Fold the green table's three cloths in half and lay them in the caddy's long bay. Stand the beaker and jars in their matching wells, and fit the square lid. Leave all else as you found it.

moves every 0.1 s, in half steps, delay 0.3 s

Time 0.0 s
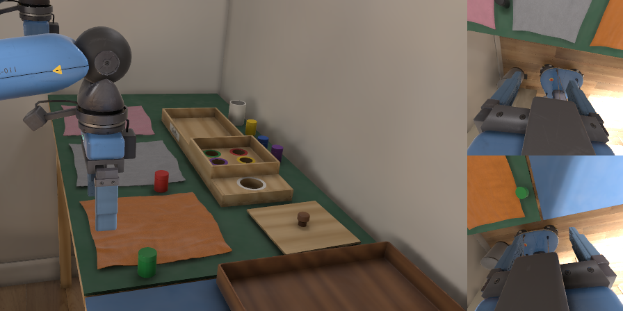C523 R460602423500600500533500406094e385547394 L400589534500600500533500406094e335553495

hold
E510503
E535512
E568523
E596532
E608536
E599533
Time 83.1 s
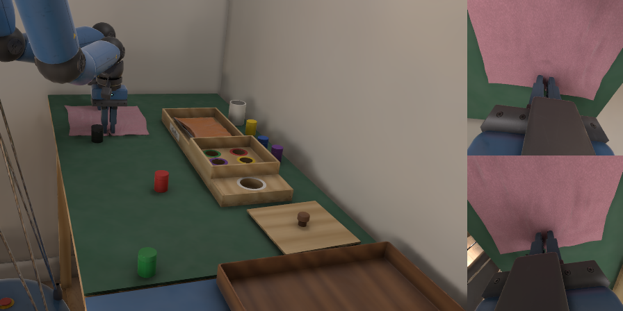C523 R425643603500600500595500530011e416573524 L411643650500600500405500470007e363582587

hold
R501502498500500500500
hold
hold
hold
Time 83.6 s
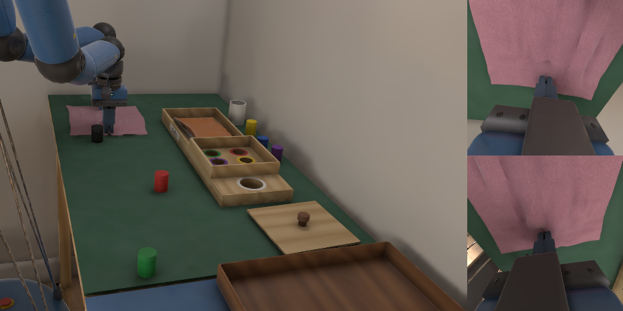C523 R425643603500600500595500530003e416573524 L411643650500600499405500470003e363582587

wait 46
R501494498 L499496502
R501486498 L499486502
R501478498 L499478502
R500474497 L499472502
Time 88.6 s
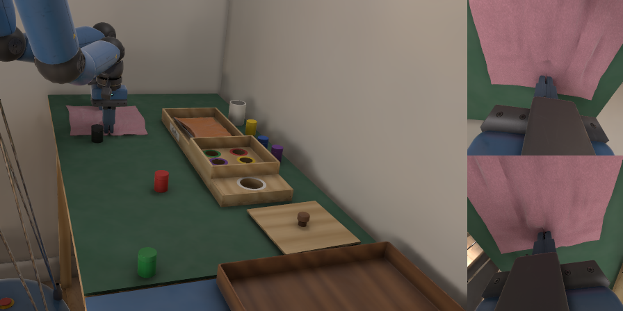C523 R425643603500600500595500530003e416574524 L411643650500600499405500470003e363582587

R500470497 L499468502
R500468500 L500466500
R501464498 L502462501501500498500
R503458500500500497500 L503458503
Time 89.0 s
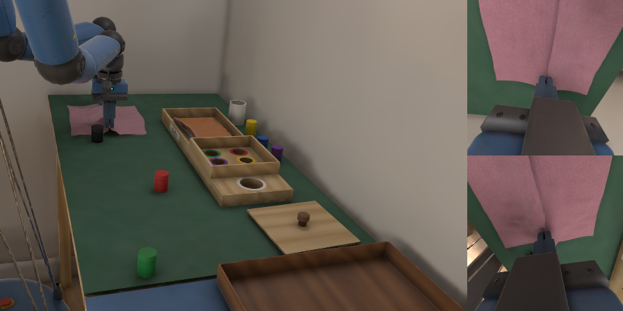C523 R425637603500600500595500530003e416574523 L411637650500600499405500470003e362582587

R504452498501500496500 L503452503503500497500
R504448498501500493500 L504446501502500494500
R507444498501500493500 L506442500504500493500
R508444499501500493500 L509442502504500493500
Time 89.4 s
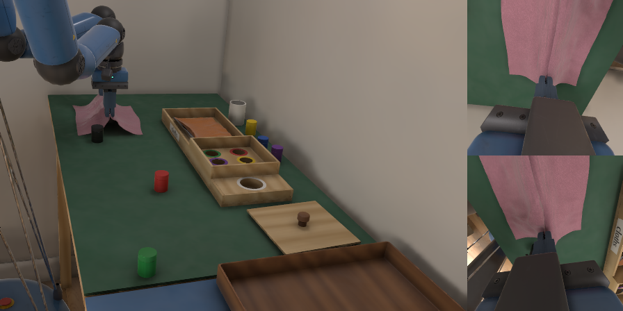C523 R426628603501600501595498530003e416574523 L411628650502600500405502470003e363582587

R510448501502500491500 L510446501502500491500
R511452499504500490500 L513450501502500491500
R517454496502500489500 L516452500504500490500
R521454494502500489500 L521452497505500488500
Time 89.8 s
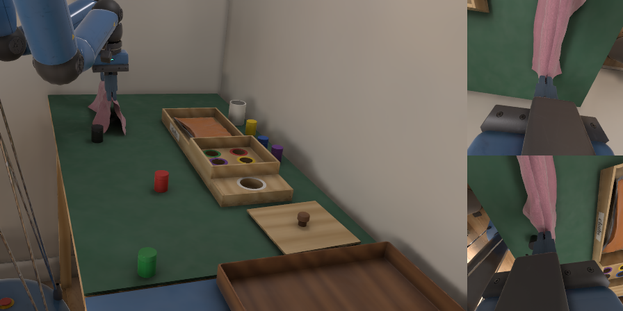C523 R428616603507600503595492530003e415574523 L413616650508600502405508470003e363582587

R528456492503502487500 L529454494505500486500
R536460489503502484500 L536458492505500486500
R542468489502500486500 L540466490506498487500
R545476489503500487500 L545474489505500488500
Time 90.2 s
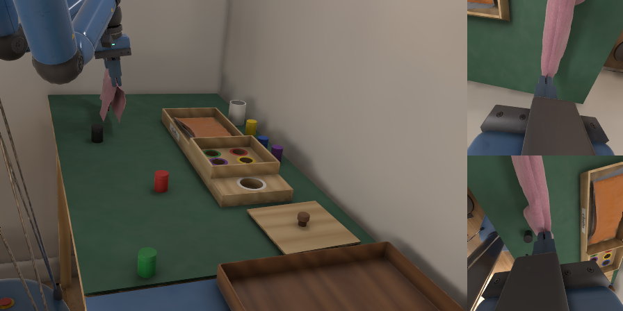C523 R432605602516598506594483529003e415574523 L418606649517598505406518471003e364582588

R550486485504500490500 L552484487504500490500
R558492482501498493500 L557490483502498491500
R569494478501498493500 L567494479502496494500
R578496475502498494500 L575494475502496494500
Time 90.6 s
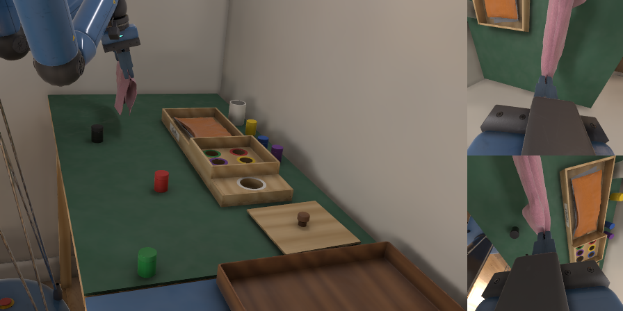C523 R441600599525597508592474529003e416574522 L426600647525597508408526471003e365581589

R586498472502496494500 L582496473502496494500
R590496473502496494500 L585496473502496494500
R591496476500496494500 L585496476502496494500
R589498480 L585496479501496496500
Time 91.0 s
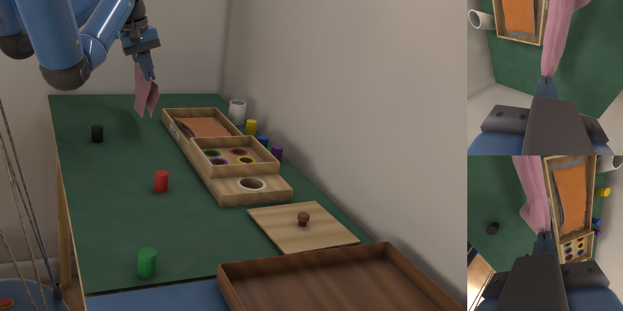C523 R459599594529595511590469531003e421576518 L443599641529595510410531469003e372580589

R584498486500498497500 L581498486
R579498492 L576498492501498498500
R576500498 L574498498
R575502502 L574500504
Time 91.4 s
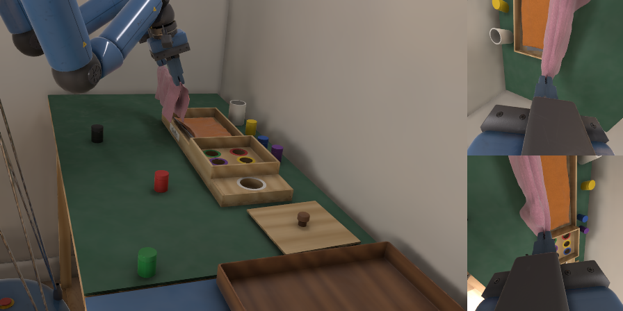C523 R477599590531594511589467532003e426576517 L459599636531594511411533467003e379578590

R574502506 L576502508
R576504508 L577504509
R577506509 L577504509
R573506511 L573506511
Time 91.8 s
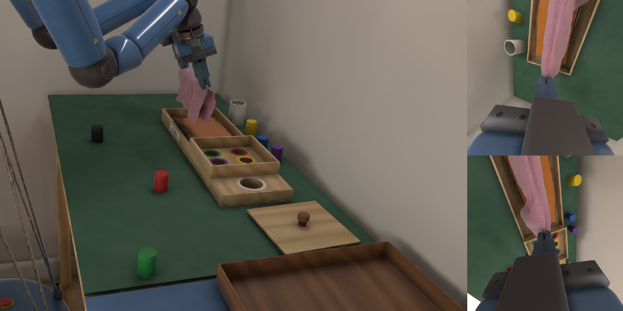C523 R496599590531594512588466533003e436572520 L478599636531594511412533467003e393571594

R563506510 L566506513
R554508508 L557506510
R542508507 L543508508
R529508507 L529510507
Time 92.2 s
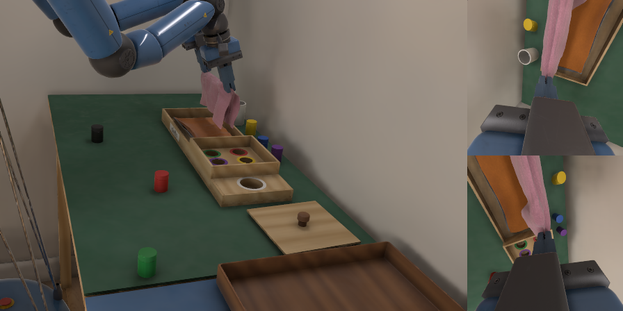C523 R511601592531594512588467533003e445566525 L494601638531594511412533467003e405562598

R514512505 L516512506
R506514502 L509512505
R503514503 L503514503
R502514501 L503514503
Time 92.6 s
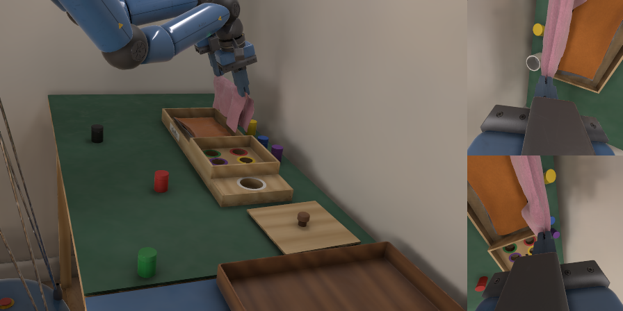C523 R519603593532594512588466533003e449563526 L501603640532594511412534467003e410557599

hold
hold
hold
hold
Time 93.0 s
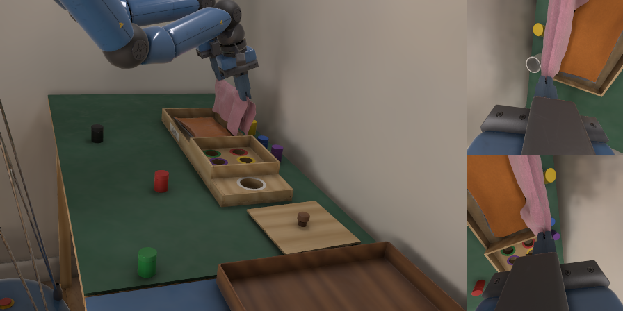C523 R519606593532594512588466533003e449563526 L502606640532594511412534467003e411556600

hold
hold
hold
hold
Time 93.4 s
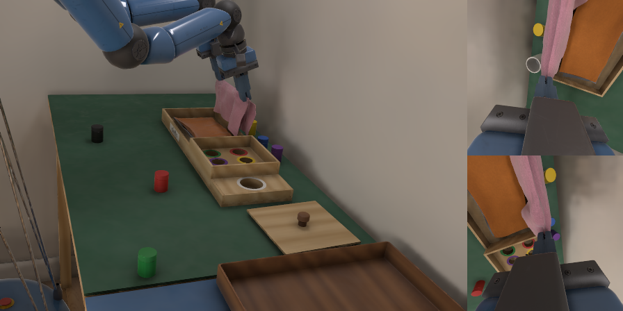C523 R519606593532594512588466533003e449563526 L502606640532594511412534467003e411556600

hold
hold
hold
hold
